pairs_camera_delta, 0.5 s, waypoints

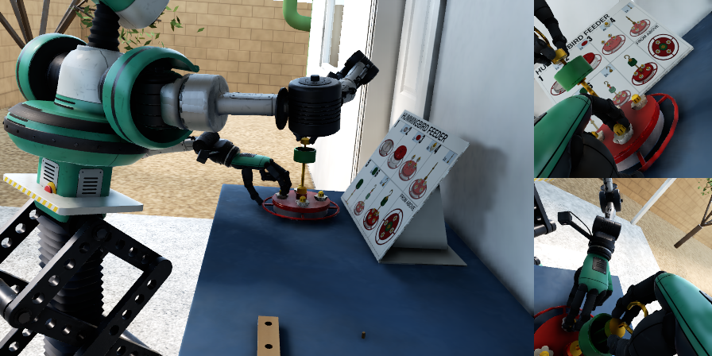R 97 -102 1345, -14 93 35, -80 -31 51, 17, tips 15 28 124, 24 61 125, 6 60 125, -10 43 56, -22 42 51. L 12 45 1391, 44 89 12, -86 38 35, 58, tips 15 -11 124, 23 -83 125, 6 -86 125, -10 -43 56, -22 -42 51. Base. Camera 463, 7 -96 -27

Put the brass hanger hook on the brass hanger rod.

R: position x=+1 y=+8 z=+2 rotation rx=+0.0 ry=+0.0 rz=+0.1 grip=-15 thumb thumb_x=+1 thumb_y=+12 thumb_z=-3 index index_x=-1 index_y=-8 index_z=-2 middle middle_x=+0 middle_y=-6 middle_z=-2 ring ring_x=+0 ring_y=-1 ring_z=+0 little little_x=+1 little_y=-1 little_z=+1 | L: position x=+0 y=+6 z=+2 rotation rx=-0.3 ry=-0.1 rz=+0.4 grip=-14 thumb thumb_x=+0 thumb_y=-11 thumb_z=-1 index index_x=-2 index_y=+8 index_z=+0 middle middle_x=+1 middle_y=+8 middle_z=-1 ring ring_x=+0 ring_y=+0 ring_z=+0 little little_x=+0 little_y=+0 little_z=+0 | base forward=+0 left=+0 turn_left=+0.0
